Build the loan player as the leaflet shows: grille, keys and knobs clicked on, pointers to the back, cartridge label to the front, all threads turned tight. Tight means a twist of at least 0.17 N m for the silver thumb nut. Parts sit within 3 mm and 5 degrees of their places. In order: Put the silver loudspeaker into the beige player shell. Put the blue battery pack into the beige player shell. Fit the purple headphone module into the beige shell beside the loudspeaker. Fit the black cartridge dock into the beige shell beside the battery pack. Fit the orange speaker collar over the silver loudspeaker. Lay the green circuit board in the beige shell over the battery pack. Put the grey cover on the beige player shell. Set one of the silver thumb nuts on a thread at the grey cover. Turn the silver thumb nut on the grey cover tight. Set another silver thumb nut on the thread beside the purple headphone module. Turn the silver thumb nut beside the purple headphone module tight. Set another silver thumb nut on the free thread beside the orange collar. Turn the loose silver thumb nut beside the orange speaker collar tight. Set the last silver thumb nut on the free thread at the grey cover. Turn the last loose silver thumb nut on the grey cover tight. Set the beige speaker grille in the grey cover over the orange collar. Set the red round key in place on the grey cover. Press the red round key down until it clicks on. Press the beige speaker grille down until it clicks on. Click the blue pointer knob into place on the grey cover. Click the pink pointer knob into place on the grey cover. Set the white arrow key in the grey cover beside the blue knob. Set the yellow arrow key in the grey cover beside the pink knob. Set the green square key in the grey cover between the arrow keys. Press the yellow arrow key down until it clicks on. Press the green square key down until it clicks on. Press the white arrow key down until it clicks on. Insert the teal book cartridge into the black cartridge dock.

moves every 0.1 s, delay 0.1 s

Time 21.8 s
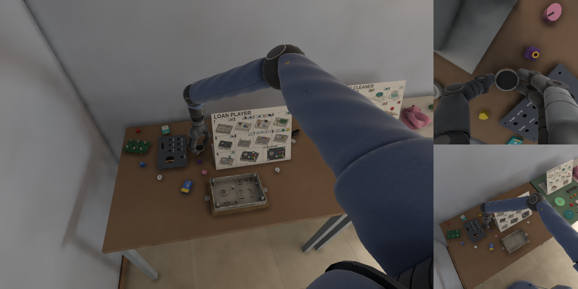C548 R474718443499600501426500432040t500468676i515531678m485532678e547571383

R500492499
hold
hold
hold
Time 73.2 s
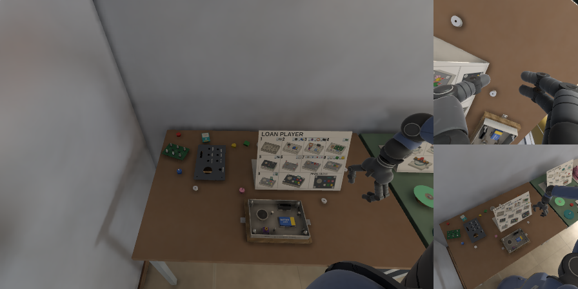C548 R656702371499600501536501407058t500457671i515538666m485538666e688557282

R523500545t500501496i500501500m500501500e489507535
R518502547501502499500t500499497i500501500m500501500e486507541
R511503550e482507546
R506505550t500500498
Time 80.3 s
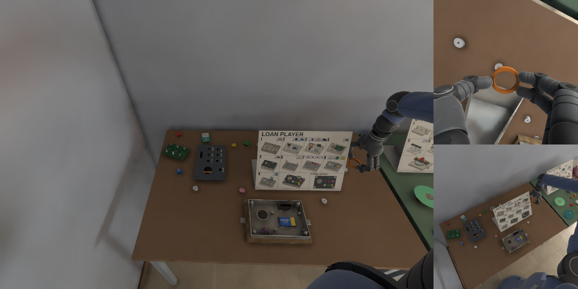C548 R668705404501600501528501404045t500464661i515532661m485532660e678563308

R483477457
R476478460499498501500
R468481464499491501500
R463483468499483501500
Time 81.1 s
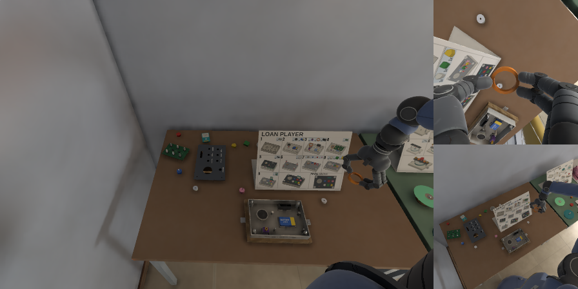C548 R646690374501600501554501416045t500464661i515531661m485532660e688557284

R451497482499478501500
R451499484499479501500
R450501485499479501500
R451502485500479501500e492503523
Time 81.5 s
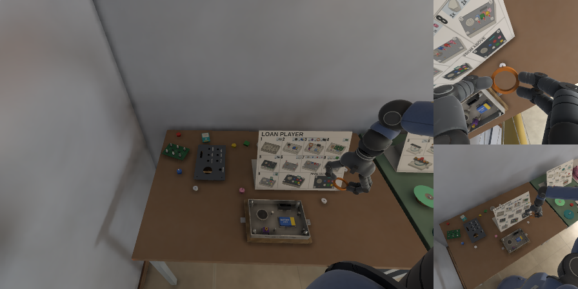C548 R626689367500600501577501437045t500464661i515531661m485532660e687558288

R450505485500479501500e490503527
R451506487500479501500
R451508487500479501500
R451510487500479501500
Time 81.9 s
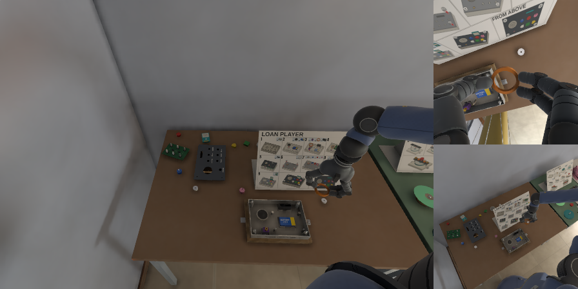C548 R605692361500600501593501464045t500464661i515531661m485532660e683559299

R452512488500479500500
R452513488500479500500
R452514488500479501500e477511537
R453516488500480501500e475512537
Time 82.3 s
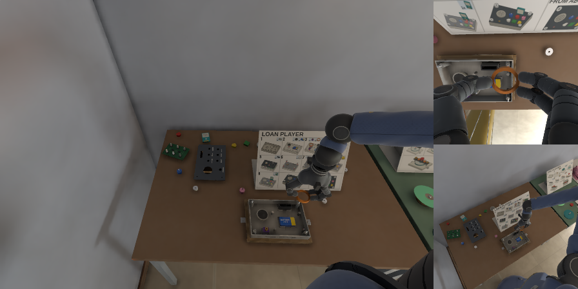C548 R588696357500600501600500490045t500464661i515531661m485532660e674564315

R455517488500480501500e473514536
R455519488500479501500
R455519488501479501500
R458519489501480500500
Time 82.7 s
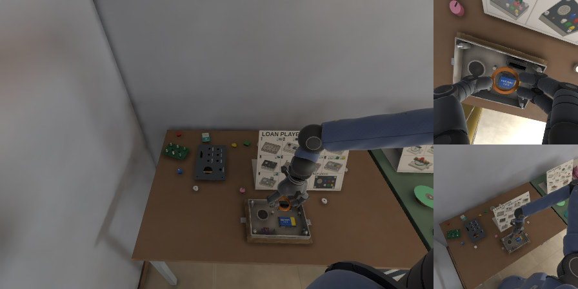C548 R566705352499600500597501524045t500464661i515531661m485532660e662570332

R465517490500483500500
R472514491500487501500
R481508494501492501500
R489504496501495501500e493503505
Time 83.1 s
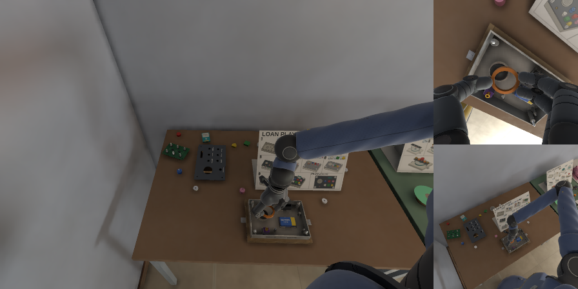C548 R552712348499600500589501546045t500464661i515531661m485532660e650578344

R495501498
R498500499500499500500
hold
hold
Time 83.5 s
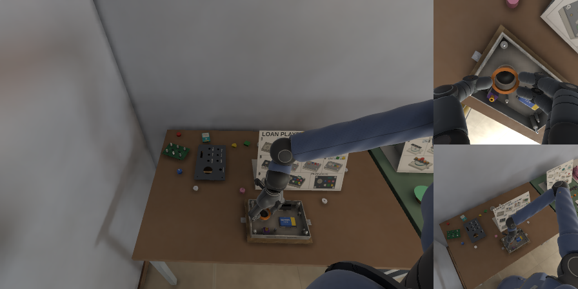C548 R548714347498600501585501552045t500464661i515531661m485532660e647579347

hold
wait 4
R499502500
R499505500501500501500
R500506499
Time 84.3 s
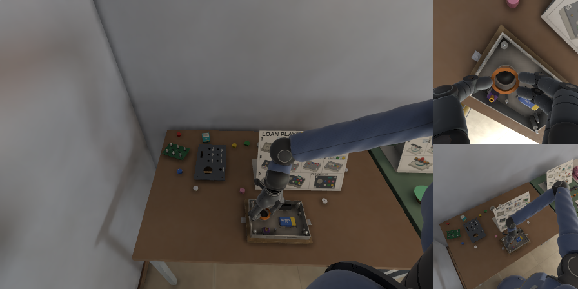C548 R548715347498600501585501552045t500464661i515531661m485532660e647580347

R500505499501500501500
R499504499
R499503499
R499503499
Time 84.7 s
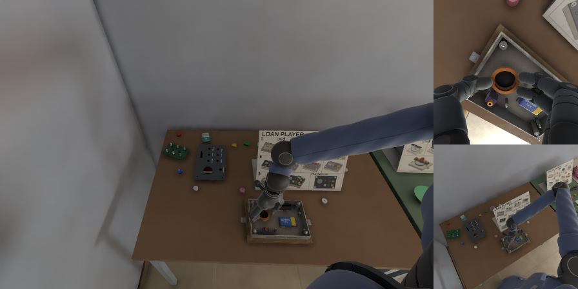C548 R548718347497600502585502552045t500464661i515531661m485532660e647581346

R499503499
hold
Rt500505499i500493497m500496498
hold
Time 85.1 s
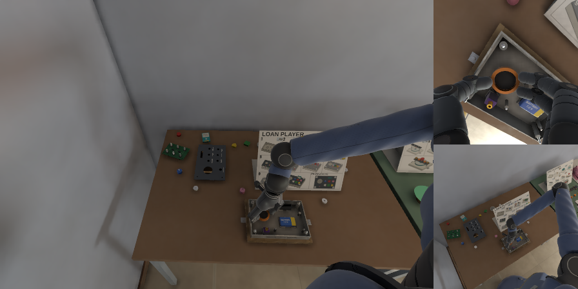C548 R548719348497600502585502552045t500464661i515531661m485532659e647582346

hold
hold
Rt500505498i500495498m500497499
Rt500502500i500498500m500499500
R500501499t500500501i500501500m500501500
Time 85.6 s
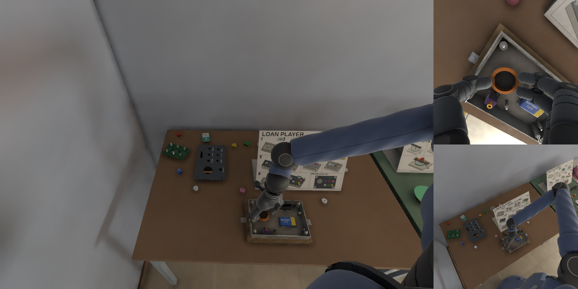C548 R548719348497600502585502552045t500463661i515531660m485531659e647582346

Rt500498503i500502500m500502500
Rt500497505i500504500m500504503
Rt500497505
Rt500497504
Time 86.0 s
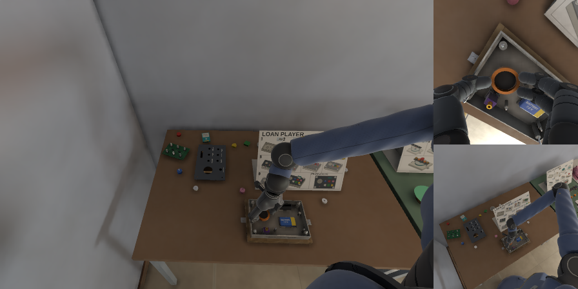C548 R548719348497600502585502552049t500461664i515533661m485533659e648582346

Rt500499501
Rt500501498i500503504m500501502
Rt500503496m500502502
Rm500502502
R499498499t500501498
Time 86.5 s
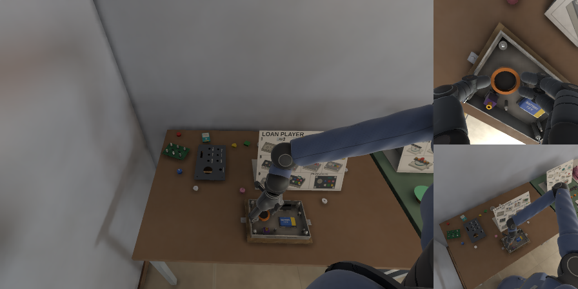C548 R548719348497600502585502552054t500460666i515537664m485536663e647582346

hold
R499497499
R499496499
R499494499
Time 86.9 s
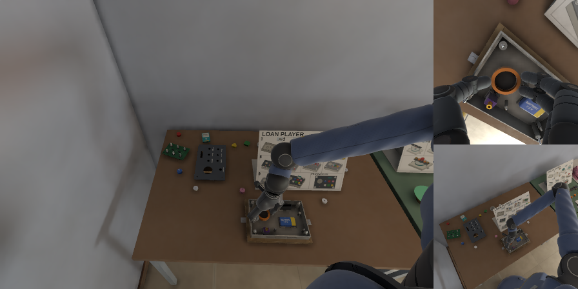C548 R548719348497600502585502552054t500461664i515538664m485537664e647582346

R499492499
R499490499
R499488498
R499483498
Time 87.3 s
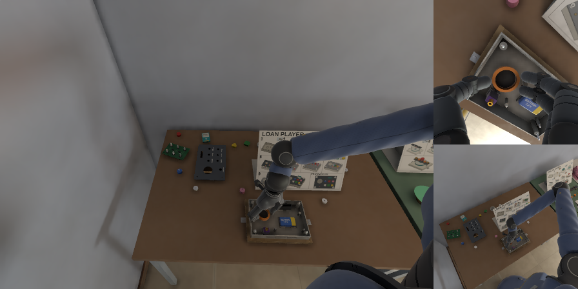C548 R548716348497600502585502552054t500461664i515538664m485537664e648581345

R499478499
R499482500
hold
R499498499
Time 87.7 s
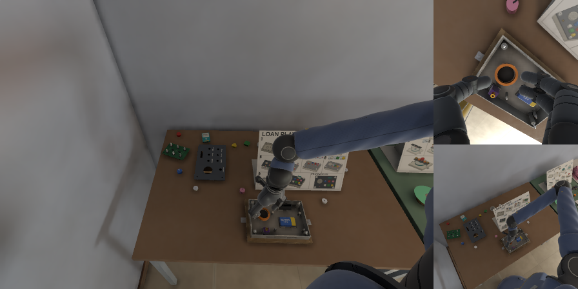C548 R548709347497600502585502552054t500461664i515538664m485537664e649578345

hold
Rt500499501i500502503m500502503
R499501499t500498502
R499504499500500499500m500502503
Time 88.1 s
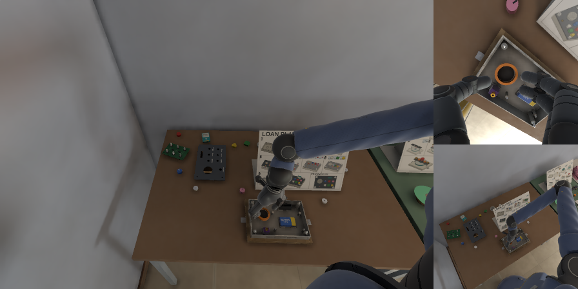C548 R548709347497600502585502552055t500461664i515538665m485538665e649577345

R499507499500500498500t500499502
R499507499t500500501e495501504
R499509498500500499500e497502502
R499511499
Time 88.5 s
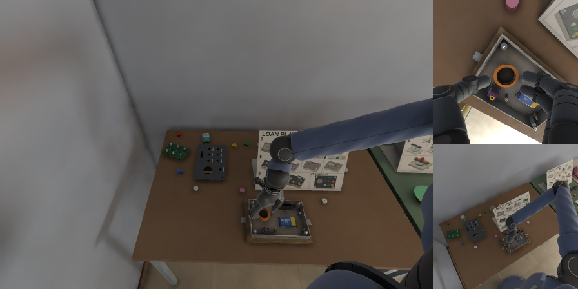C548 R548713348499600502585500552058t500459666i515540667m485540668e647579347

R500512499
R500510498
R499507498
R499505499
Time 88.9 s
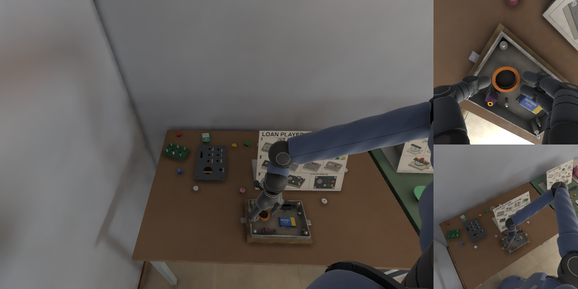C548 R548718347499600501585500552058t500459666i515540667m485540668e646582347

R498503499
R497500498
R497499497
R497499497
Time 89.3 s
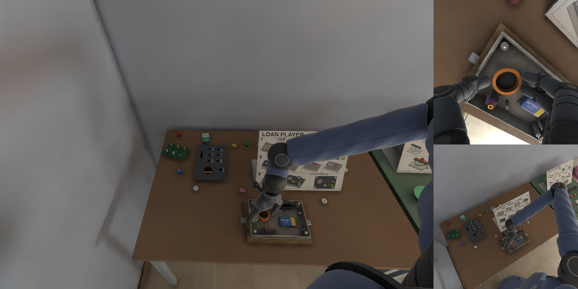C548 R547720347499600502585500552058t500459666i515540667m485540668e645583348

R497499497
hold
R498498498
hold
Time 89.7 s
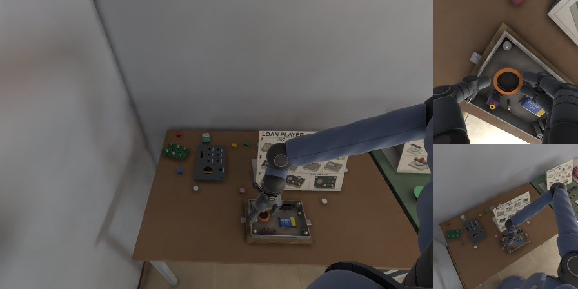C548 R547720347499600502585500552058t500459666i515540667m485540668e644583348

R500499500
R502499501
R503498501
R502496500
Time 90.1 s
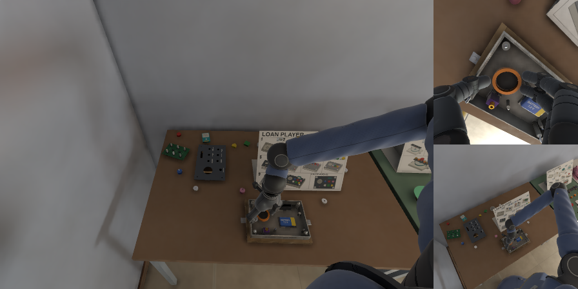C548 R547720347499600502585500552058t500459666i515540667m485540668e645583348

R501494499
R500492499
R499490499
R499488499
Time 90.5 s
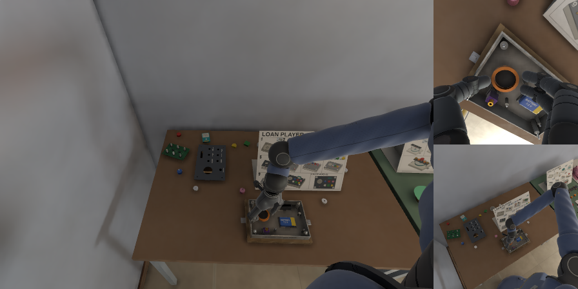C548 R548717347499600502585500552058t500459666i515540667m485540668e646582347

R499483499
R499478499
R499483499
R499492499
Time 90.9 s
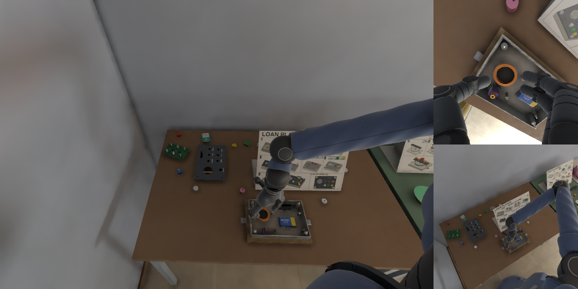C548 R548710347499600502585500552058t500459666i515540667m485540668e647579347

hold
hold
hold
Rt500495503i500504503m500504503
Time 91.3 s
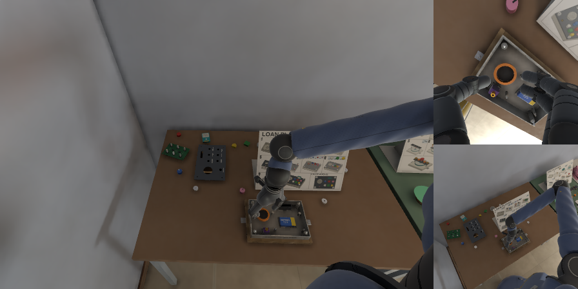C548 R548710347499600502585500552058t500459666i515540667m485540668e647578347

Rt500480511i500519510m500519510
Rt500462512i500533512m500533512
Rt500460507i500541507m500541507
Rt500470500i500526502m500526502
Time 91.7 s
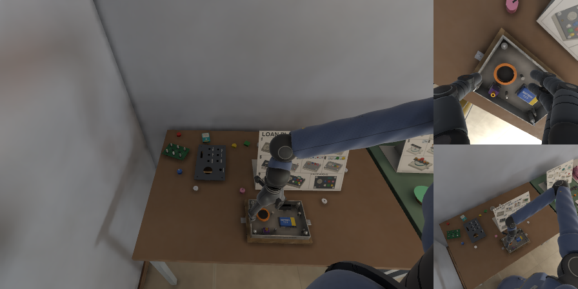C548 R548710347499600502585500552114t500430679i515566679m485567679e647578347

Ri500514499m500515499
Rt500494498i500507498m500507498
Ri500505499
Rt500502499i500499499m500499499
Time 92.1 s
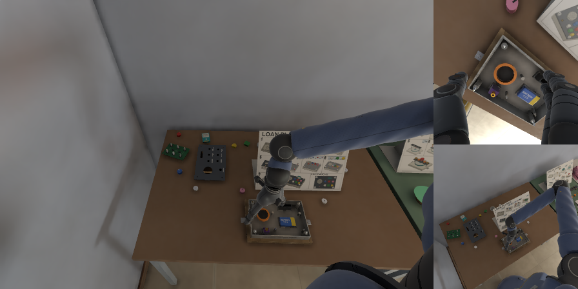C548 R548710347499600502585500552152t500409677i515589678m485589679e647578347

R497496500500502500500t500510500i500489500m500490500
R494492503500504500500t500512500i500488500m500488500
R487490510500508500500t500511500i500489500m500489500e491495509
R479490517500513500500t500508500i500489500m500489500e483496515
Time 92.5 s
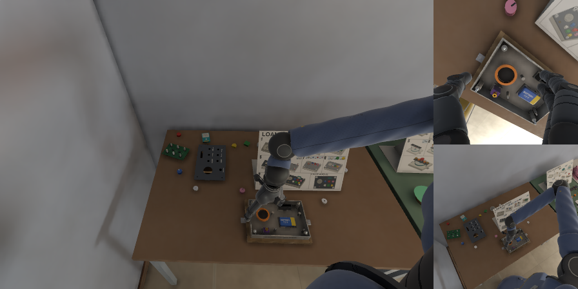C548 R546708349499600502587500548137t500419677i515578678m485579678e647577348

R471491524500518499500t500506500i500489500m500489500e475499521
R465492529500521499500t500506500i500489500m500489500e470500524
R463494532500522499500t500506500i500489500m500489500e468501524
R463495532500522500500t500507500i500489500m500489500e468502521
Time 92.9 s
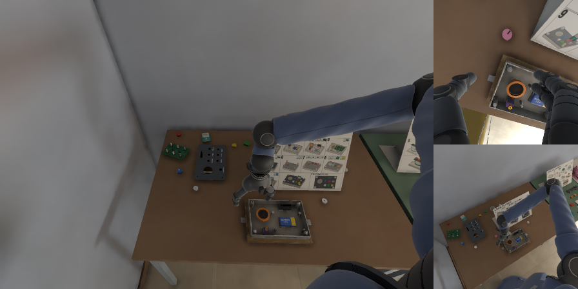C548 R534704360499600501597500523115t500428677i515565678m485566678e636576357

R462495532500523500500t500508500i500489500m500489500
R462496532501523500500t500509500i500489500m500489500
R462496533501523500500t500509500i500489500m500488500
R462497532501522500500t500509500i500495500m500495500
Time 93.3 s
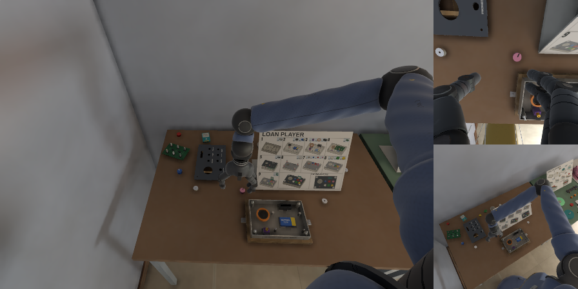C548 R518703373499600501599501490092t500438677i515552678m485552678e621577366

R462498532501522500500t500509500i500496500m500495500
R462498532501523500500t500509500
R462498532501523500500t500498500m500498500e462504514
R461498532501523500500t500501499i500496499m500496499e459498515
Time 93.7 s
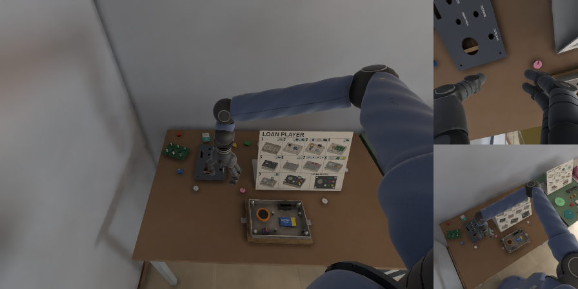C548 R503703388499600501590501457075t500448677i515547678m485546678e606580372

R462498532501522500500t500504500i500499500m500499500e456489516
R462498533501523500500t500504500e458493513
R462498533501523500500t500505500m500501500
R462499532501523500500t500502500i500498500m500498500
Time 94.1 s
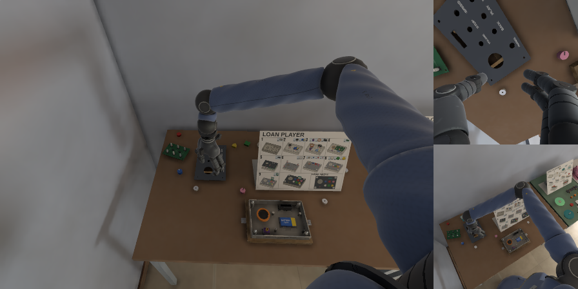C548 R487703402500600500571501429072t500450677i515545678m485545678e588577379

R463499533501522500500i500500499m500501500
R462500532501522500500t500501500i500501500m500501500
R462501532501523500500i500501500
R461500532501523500500
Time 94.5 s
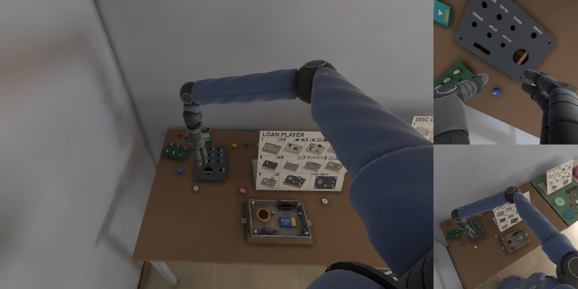C548 R471704416500600500544500410070t500452677i515545678m485545678e571581381

R462501532502522500500
R462502532502522500500
R463503532502523500500
R464504531501522500500
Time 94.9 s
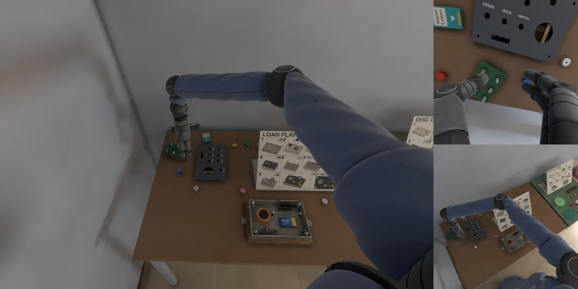C548 R457705428500600500516500401070t500453677i515546678m485546678e550585381

R469505526502519500500
R475506521502515500500
R485506513502510500500
R492505506502506500500
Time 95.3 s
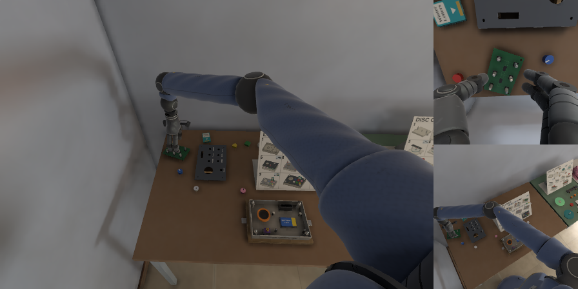C548 R444708441500600499485499401070t500453677i515546678m485546678e529588378

R498503502502503500500
R499501499501501500500
hold
hold
